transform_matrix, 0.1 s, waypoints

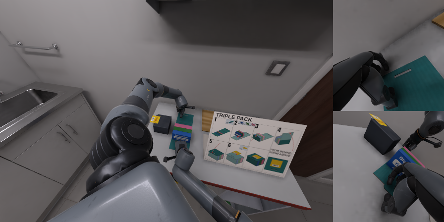R 345 317 1, 6 8 -100, 59 80 10, 12, tips 18 27 107, 26 66 109, 6 44 75, -13 40 67. L 577 574 1, -4 -5 -100, -61 -79 7, 28, tips 17 -16 108, 27 -76 108, 6 -44 75, -13 -40 67. Base. Head 57 43. Camera 96 70 673, 40 61 -68, 84 -55 0
right matrix: -0.804 0.592 0.058 0.345 0.595 0.800 0.080 0.317 0.001 0.099 -0.995 0.001; gripper: 0.012; thumb: 0.018 0.027 0.107; index: 0.026 0.066 0.109; middle: 0.006 0.044 0.075; ring: -0.013 0.040 0.067
left matrix: 0.790 -0.611 -0.043 0.577 -0.613 -0.788 -0.053 0.574 -0.001 0.068 -0.998 0.001; gripper: 0.028; thumb: 0.017 -0.016 0.108; index: 0.027 -0.076 0.108; middle: 0.006 -0.044 0.075; ring: -0.013 -0.040 0.067
base: 0.000 0.000 0.000
head: 0.990 0.745

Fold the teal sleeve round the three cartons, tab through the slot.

right matrix: -0.804 0.592 0.058 0.345 0.595 0.800 0.081 0.317 0.002 0.099 -0.995 -0.001; thumb: 0.017 0.026 0.108; index: 0.026 0.067 0.109; ring: -0.013 0.041 0.067
left matrix: 0.790 -0.612 -0.047 0.576 -0.614 -0.787 -0.059 0.572 -0.001 0.076 -0.997 -0.004; index: 0.027 -0.077 0.109
head: 0.978 0.745
